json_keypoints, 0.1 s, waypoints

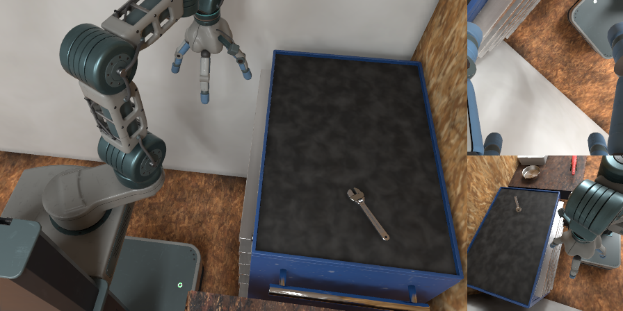R 394 -285 1112, 0 0 -100, 0 100 0, 160, tips 0 -93 158, 93 0 158, 0 93 158, -93 0 158. Camera -330 -441 1819, 55 8 -83, 13 -99 -1
{"arm": {"points": [393.8, -284.9, 1231.7, 393.8, -375.1, 1111.7, 393.9, -194.7, 1111.7], "thumb": [0.0, -93.3, 157.6], "index": [93.1, 0.0, 157.6], "middle": [0.0, 93.1, 157.6], "ring": [-93.1, 0.0, 157.6]}}

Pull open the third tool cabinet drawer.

{"arm": {"points": [397.0, -285.3, 1221.1, 396.9, -373.1, 1101.1, 397.0, -197.7, 1101.1], "thumb": [0.0, -84.3, 157.6], "index": [84.1, 0.0, 157.6], "middle": [0.0, 84.1, 157.6], "ring": [-84.1, 0.0, 157.6]}}
